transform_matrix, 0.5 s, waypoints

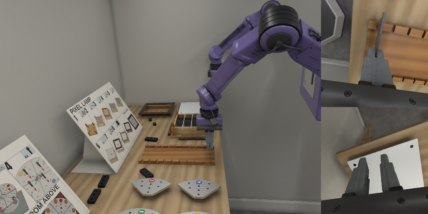R 531 -340 130, 0 0 -100, 0 100 0, 23. L 487 206 62, 0 0 -100, 99 16 0, 2. Base. Camera 348 1060 531, 34 -88 -33, -94 -33 -8
right matrix: -1.000 -0.003 0.003 0.531 -0.003 1.000 0.001 -0.340 -0.003 0.001 -1.000 0.130; gripper: 0.023
left matrix: -0.163 0.987 0.003 0.487 0.987 0.163 -0.002 0.206 -0.003 0.003 -1.000 0.062; gripper: 0.002
base: 0.000 0.000 0.000

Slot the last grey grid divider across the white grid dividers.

right matrix: -1.000 -0.002 0.004 0.531 -0.002 1.000 0.001 -0.341 -0.004 0.001 -1.000 0.131
left matrix: -0.656 0.755 -0.002 0.523 0.755 0.656 0.002 0.130 0.003 0.000 -1.000 0.125; gripper: 0.000
